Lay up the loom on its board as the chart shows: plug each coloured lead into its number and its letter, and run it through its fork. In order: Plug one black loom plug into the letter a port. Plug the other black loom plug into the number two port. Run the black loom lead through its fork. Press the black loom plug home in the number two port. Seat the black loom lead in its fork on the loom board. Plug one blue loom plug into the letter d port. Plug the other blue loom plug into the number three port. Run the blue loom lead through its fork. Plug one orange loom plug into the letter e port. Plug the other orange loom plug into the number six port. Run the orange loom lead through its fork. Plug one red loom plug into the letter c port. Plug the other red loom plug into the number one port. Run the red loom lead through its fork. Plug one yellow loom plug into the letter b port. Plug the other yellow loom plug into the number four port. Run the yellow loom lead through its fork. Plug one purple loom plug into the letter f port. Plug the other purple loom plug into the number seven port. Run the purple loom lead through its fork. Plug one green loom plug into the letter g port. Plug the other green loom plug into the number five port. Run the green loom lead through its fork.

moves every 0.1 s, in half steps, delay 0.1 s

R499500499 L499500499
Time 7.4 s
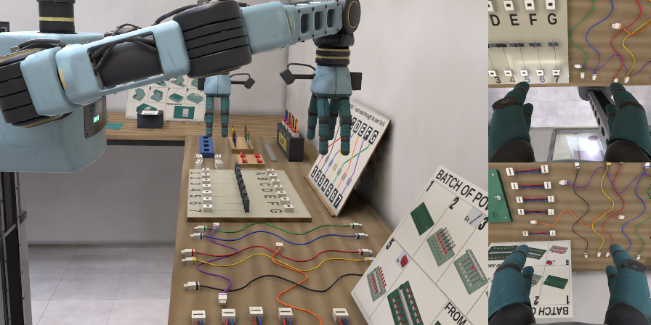C513 R538547504500600500494500600112t519434631i519566631m481566631r481434631e489503447 L484561604500600500506500400112t519566631i519434631m481434631r481566631e418515642

R499496499 L499496499
R499482499e500482500 L497482500e500482500
R496464499e500462500 L497464500e500464500
R496452499e500450500 L497452497e500452500
R496454499e500450500 L497454497e500450500
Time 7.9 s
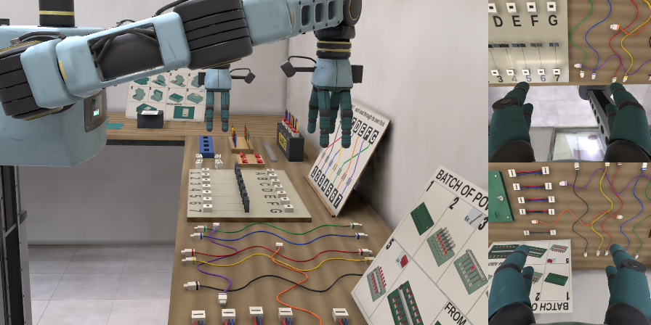C513 R538543504500600500494500600112t519434631i519566631m481566631r481434631e489500447 L484556604500600500506500400112t519566631i519434631m481434631r481566631e418512642

R499466499e500462500 L499466499e500462500
Le500476500
hold
hold
L496500499
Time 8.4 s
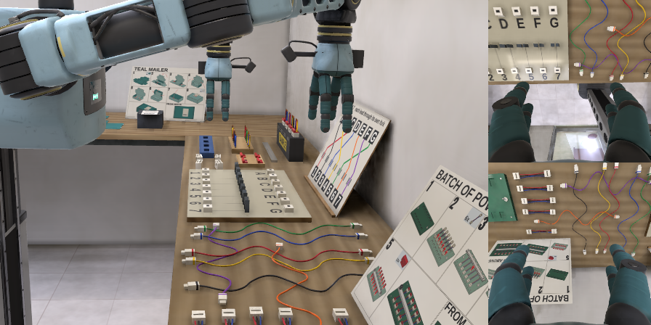C513 R538538504500600500494500600112t519434631i519566631m481566631r481434631e489493447 L484551604500600500506500400112t519566631i519434631m481434631r481566631e418504642

hold
hold
B499499498
B497496488
R497500497 L497500497 B494491474
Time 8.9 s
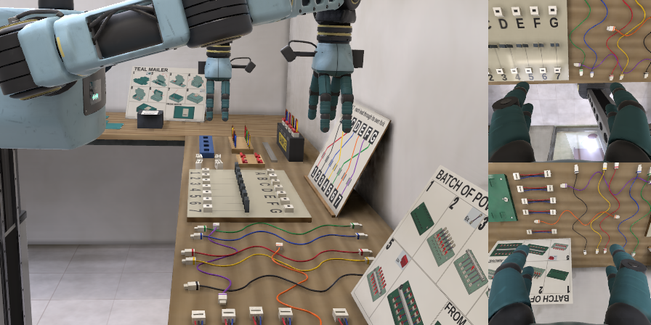C513 R538537503500600500495500600112t519434631i519566631m481566631r481434631e488493447 L484551603500600500505500400112t519566631i519434631m481434631r481566631e418505642

B490486459
B487482446
B485479437
B483477432
B482477430
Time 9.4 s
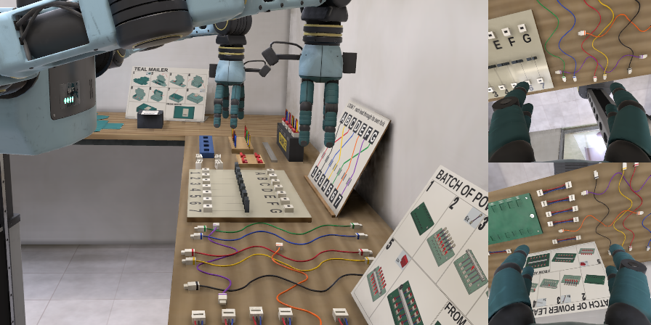C513 R527537468500600500514500599112t519434631i519566631m481566631r481434631e470493425 L493551576500600500486500401112t519566631i519434631m481434631r481566631e434505629

B483478432
B485480438
B487483447
B490486460
B494491474
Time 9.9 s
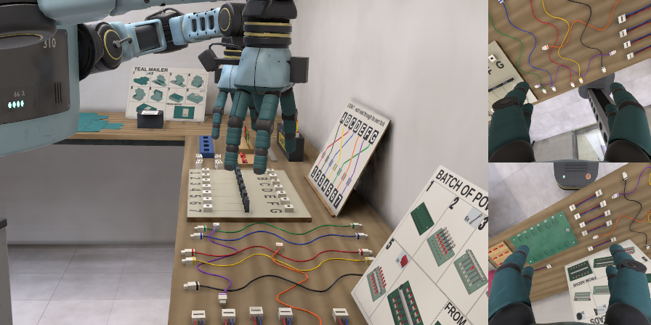C513 R505537430500600500536500593112t519434631i519566631m481566631r481434631e438493400 L497551543500600500464500407112t519566631i519434631m481434631r481566631e452505607

hold
hold
hold
hold
hold
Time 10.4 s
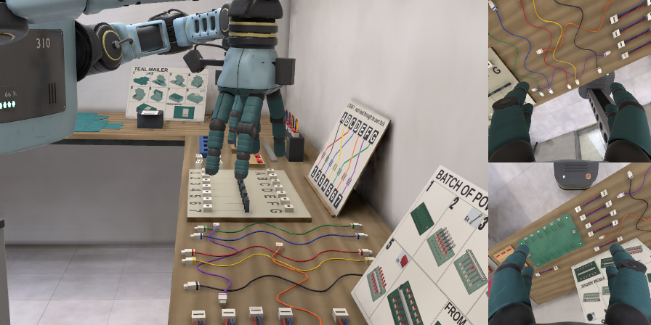C513 R502537426499600500539500592112t519434631i519566631m481566631r481434631e432493396 L497551539500600500461500408112t519566631i519434631m481434631r481566631e455505602

hold
hold
hold
R497502503
R499508513504494498500
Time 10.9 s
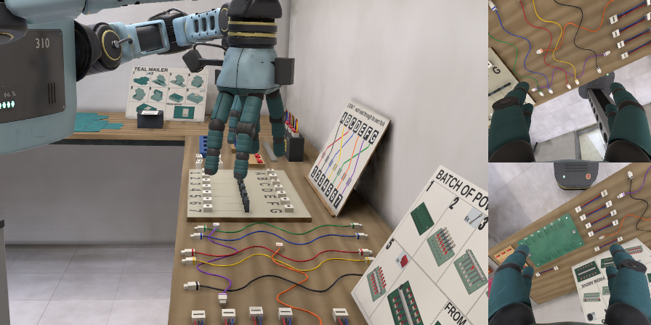C513 R502537426500600500539500592112t519434631i519566631m481566631r481434631e432493396 L497551539500600500461500408112t519566631i519434631m481434631r481566631e455505602

R501516534513486495500e503506500
R503528564524476492500e504512498
R504538595535466489500e504514498
R499544626546456486500e506518500
R492544653558450480500e508524500
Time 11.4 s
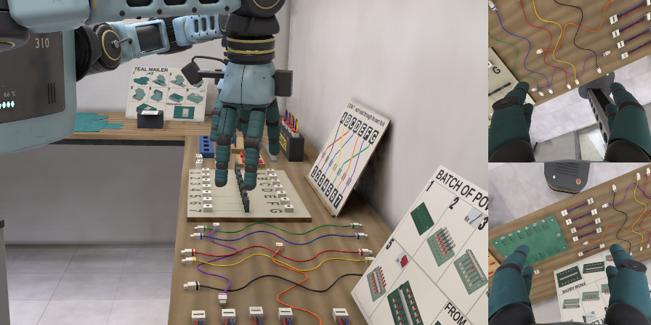C513 R503542438503599515523485596112t519434631i519566631m481566631r481434631e432495396 L497551539500600500461500408112t519566631i519434631m481434631r481566631e455505602

R482540679569450477500e507530498
R469528695579454473500e508538497
R459512702586462471500e507538498
R454498696591472468500e506544497
R453486682591488468500e504550496
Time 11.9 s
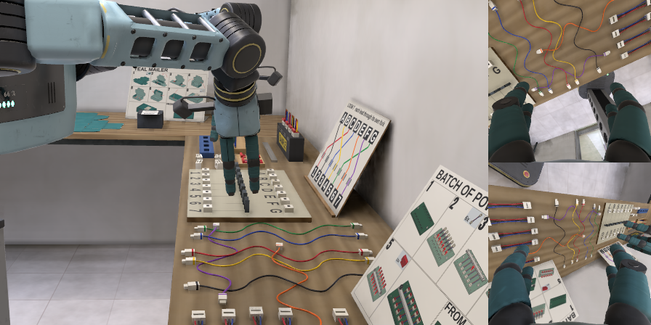C513 R498548480505576565484437576112t519434631i519566631m481566631r481434631e434500397 L497551539500600500461500408112t519566631i519434631m481434631r481566631e455505602

R457482658586508471500e506552500
R465486627574528477500e503556497
R474508591556546485500e503556497
R481532554534558491500e500556500 Le500498500
R488554522511564494500e500556503
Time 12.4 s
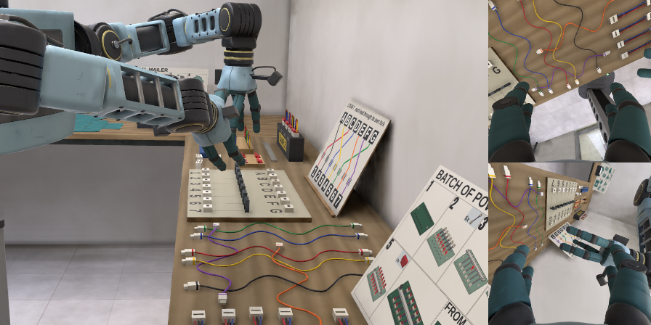C513 R491545511527529592476409535112t519434631i519566631m481566631r481434631e436510398 L497551539500600500461500408112t519566631i519434631m481434631r481566631e455505602

R496566490483568495500e500552506
R499566466462564494500e500544506
R493564446440554496500e502534510
R479566433425540503500e503528514
R457566426417526512500e503522511
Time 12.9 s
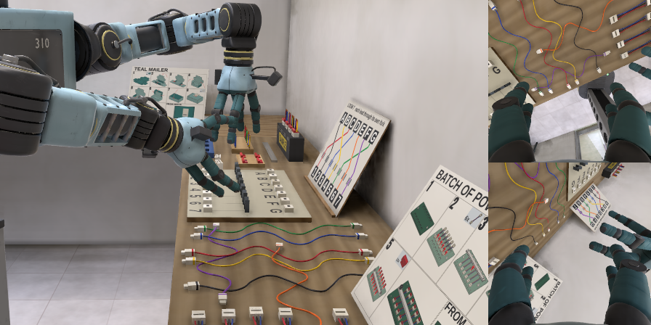C513 R491558506565541564492420560112t519434631i519566631m481566631r481434631e436520399 L497551539500600500461500408112t519566631i519434631m481434631r481566631e455505602

R437564424413512519500e503524514
R422558425414500526500e503524514
R415548430420490529500e503520514
R415538436430482530500e502516510
R422526442440480528500e503510511
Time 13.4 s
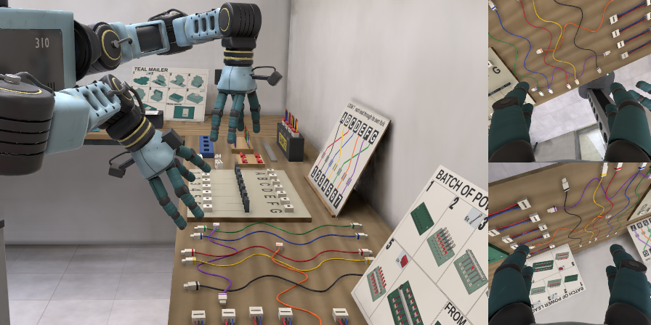C513 R477571490559577524502469595112t519434631i519566631m481566631r481434631e436526401 L497551539500600500461500408112t519566631i519434631m481434631r481566631e455505602

R435518452451480525500e503508511
R451510464462484519500e503508508
R467508477476490513500e502508507
R481504488487496507500
hold
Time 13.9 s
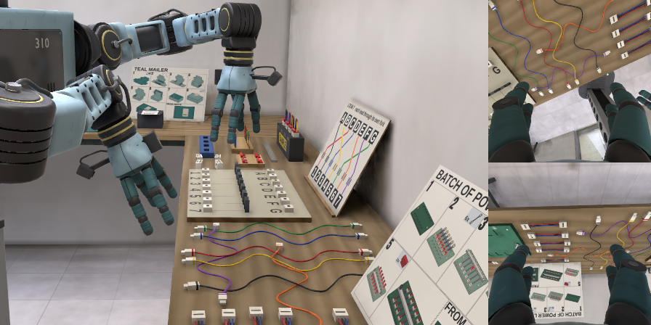C513 R466574481545589505492498600112t519434631i519566631m481566631r481434631e436528402 L497551539500600500461500408112t519566631i519434631m481434631r481566631e455505602

hold
R497502500499500501500
hold
Rt500505500i500495500m500495500r500505500 L497502497500502500500t500495500i500505500m500505500r500495500
Rt500512500i500488500m500488500r500512500 L496516490494510500500t500488500i500512500m500512500r500488500
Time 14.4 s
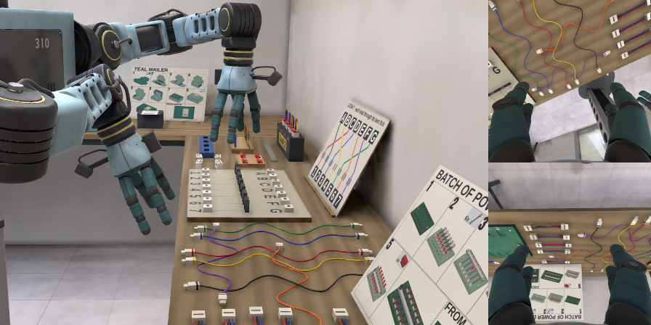C513 R465574480544590504492500600112t519434631i519566631m481566631r481434631e436528402 L497551539500600500461500408112t519566631i519434631m481434631r481566631e455505602

Rt500512500i500488500m500488500r500512500 L494534480489524500500t500488500i500512500m500512500r500488500
Rt500511500i500489500m500489500r500511500 L492560465479544496500t500489500i500511500m500511500r500489500
Rt500511500i500489500m500489500r500511500 L489582451470562494500t500489500i500511500m500511500r500489500
Rt500511500i500489500m500489500r500511500 L486598442466574489500t500489500i500511500m500511500r500489500
Rt500511500i500489500m500489500r500511500 L486604437463578487500t500489500i500511500m500511500r500489500
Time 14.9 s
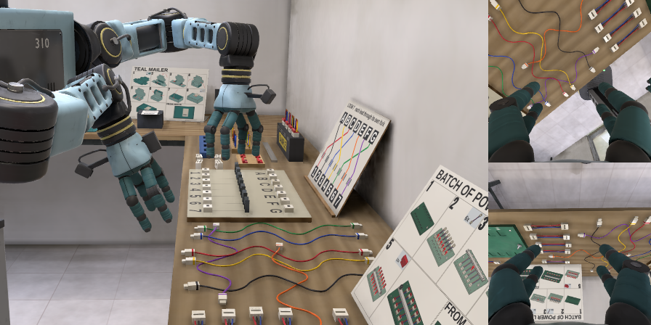C513 R465574480544590504492500600080t519453631i519549632m481549632r481451632e437528402 L496562532499599487436490424080t519547631i519451631m481451631r481549631e454504603

Rt500511500i500489500m500489500r500511500 L486606437460580481500t500489500i500511500m500511500r500489500
Rt500511500i500489500m500489500r500511500 L486606437458578477500t500489500i500511500m500511500r500489500
Rt500512500i500489500m500489500r500511500 L486608437460576473500t500488500i500511500m500511500r500489500
Rt500512500i500488500m500488500r500512500 L486608437461572468500t500488500i500512500m500512500r500488500
Rt500512500i500488500m500488500r500512500 L492612448458560468500t500488500i500512500m500512500r500488500
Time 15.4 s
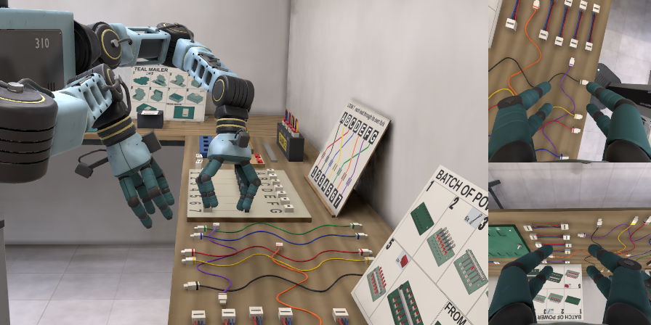C513 R465574480544590504492500600046t519471632i519533632m481533632r481467632e437528402 L493585518498592460404487477046t519529632i519467632m481467632r481533632e455511602

Rt500506499i500488499m500488499r500512499 L496612463456546474500t500494499i500512499m500512499r500488499
Rt500504499i500494499m500494499r500506499 L501600482459526483500t500496499i500506499m500506499r500494499
Rt500503499i500497499m500497499r500503499 L503578494467512491500t500498499
Rt500507499i500493498m500493498r500507498 L504548501480502495500t500494499i500507498m500507498r500493498
Rt500501500i500497499m500497499r500503499 L501524501t500499500i500503499m500503499r500497499
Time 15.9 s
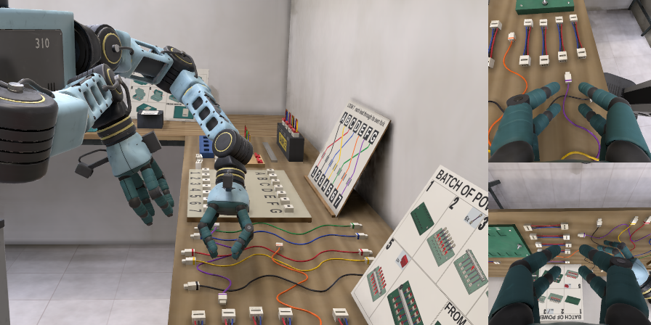C513 R465574481544590504492500600024t519481630i519521631m481521631r481479631e437528402 L493605511496577436400499505025t519520630i519479631m481479631r481521631e456526601

Rt500504499i500491498m500491498r500509498 Lt500495498i500510497m500510497r500490497
Rt500497501i500502501m500502501r500498501 Lt500502501i500499501m500499501r500501501
hold
hold
Ri500502501m500502501r500498501
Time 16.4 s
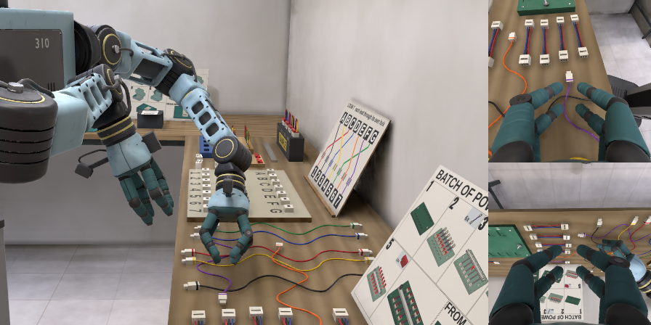C513 R465574480544590504492500600021t519481631i519518630m481518630r481482630e437528402 L493607511497575434400500504020t519518631i519482630m481482630r481518630e455528600

L497502500t500501500
R496502499
hold
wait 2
L497508486492500500500
L497516472480500500500
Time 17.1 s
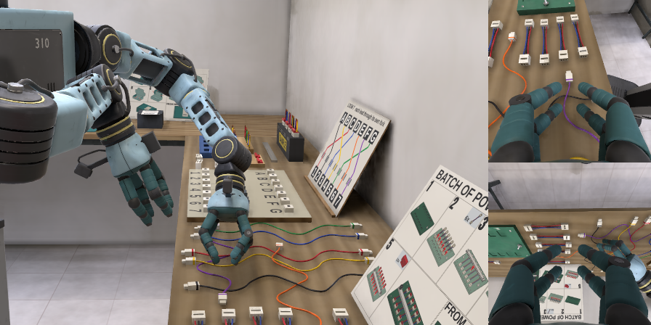C513 R465574480544590504492500600023t519481631i519520631m481520631r481480631e436528402 L493607511497575434400500504022t519520631i519481631m481481631r481519631e455528600

L496528452465500502500
L496536438455500504500
L496542438456500502500
L495544451466500501500
L496538469479500499500
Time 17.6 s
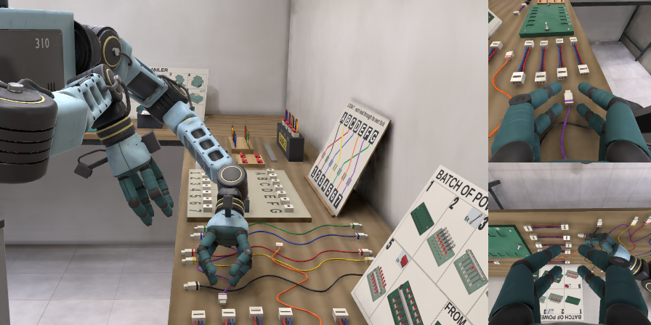C513 R465574480544590504492500600023t519481631i519520631m481520631r481480631e436528402 L493613500495555416400499505022t519520631i519481631m481481631r481519631e452544596

L497530483
L498518493
L497510497
Lr500501500
Lm500499500
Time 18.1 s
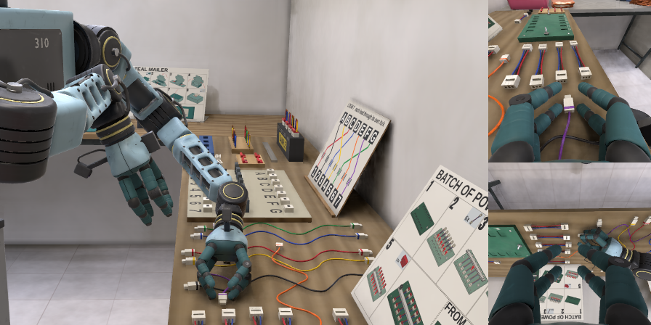C513 R465574480544590504492500600023t519481631i519520631m481520631r481480631e436528402 L493618496495549413400500505022t519520631i519481631m481481631r481519631e449553591

Lm500499501
Lt500495500i500504500m500504501r500497501
L497504500
Lt500495500i500504500m500505500r500496500
L499504499t500495500i500504500m500506499r500494500
Lt500495500i500504500m500507499r500494500
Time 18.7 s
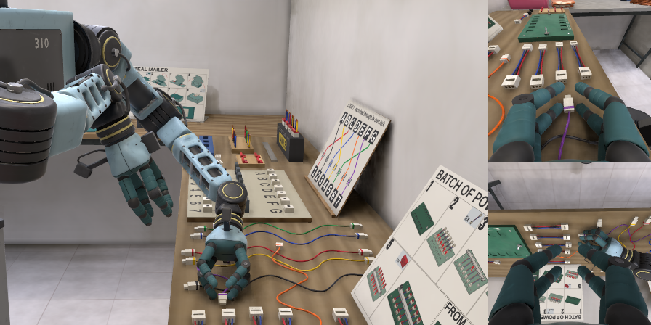C513 R465575480544590504492500600023t519481631i519520631m481520631r481480631e436528402 L493617497496549413400500505013t519514631i519485631m481483632r481517631e449552591

Lt500495500i500504500r500494500
Lt500495500i500504500m500501499r500499499
Lt500495500i500504500m500500499r500499499
Lt500495500i500504500
Lt500497500i500504500
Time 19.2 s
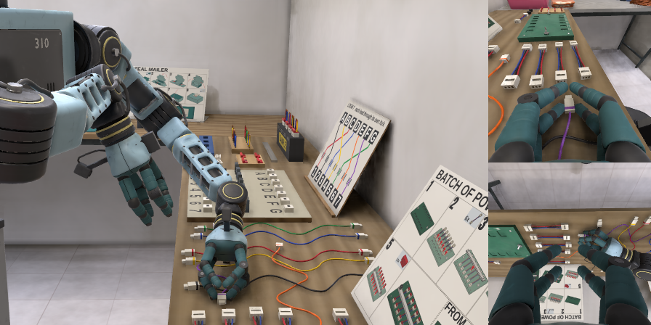C513 R465574480544590504492500600023t519481631i519520631m481520631r481480631e436528402 L493617496495549413400500505000t519506631i519491631m481485631r481515631e449552591

Li500505500r500499500
Lt500496498i500505498m500505498r500494498
Lt500496498
Li500505497m500506498
Lm500505499
Li500505498
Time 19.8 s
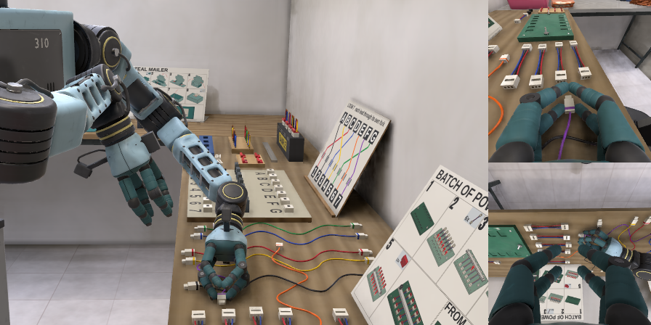C513 R465574480544590504492500600023t519481631i519520631m481520631r481480631e436528402 L493618496495549413400500505000t519505631i519492631m481486630r481515631e449552591

L499500501501498499500
L502488504501494499500
L503470508501490499500i500504498
L505446518501482501500
L505432524501474501500
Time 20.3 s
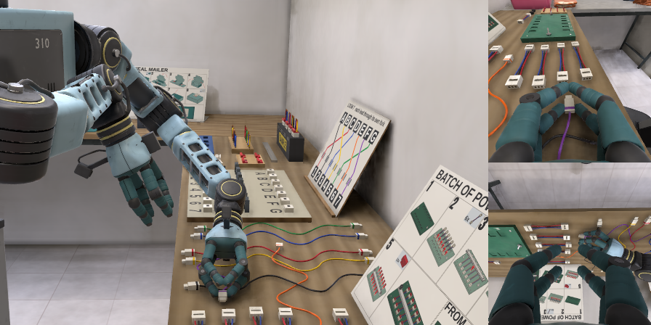C513 R465575480544590504492500600023t519481631i519520631m481520631r481480631e436528402 L493615497498549413400500502000t519505631i519492631m481486631r481515631e449550593

L508440532504462501500
L512456536506454503500
L514476544507446501500
L515490545507442501500i500504498
L517498549507438501500t500498498
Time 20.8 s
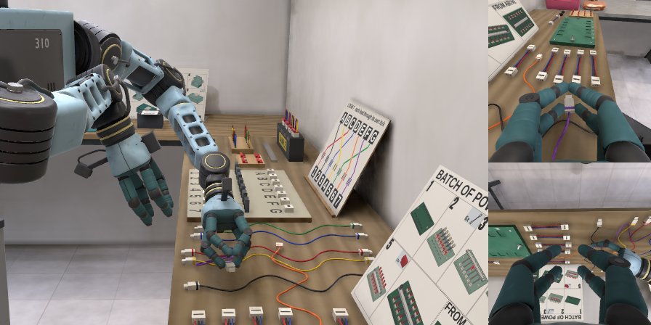C513 R465574480544590504492500600023t519481631i519520631m481520631r481480631e436528402 L496604505522553418404499473000t519505631i519492631m481486631r481514631e448533602

L517500549504436501500
L518502551503436500500t500498499e480492509
L518502551500436497500e473508508
L518502551498436496500e463526507
L518500551497436494500e451540505
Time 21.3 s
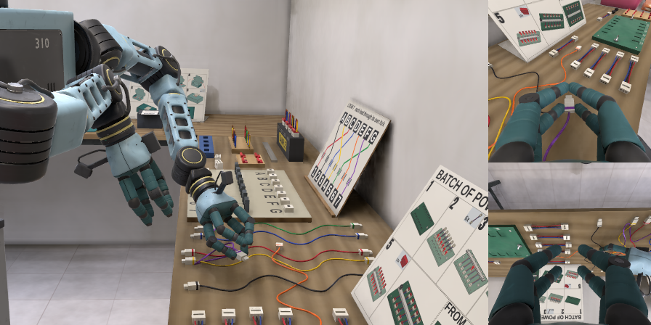C513 R465574480544590504492500600023t519481631i519520631m481520631r481480631e436528402 L501604516556555439426500432000t519505631i519492630m481486631r481514631e445527605

L518502551497436492500e441558499
L517506549496440490500
L515520542496448490500
L514536535496456493500
R499502499 L512554525497464494500
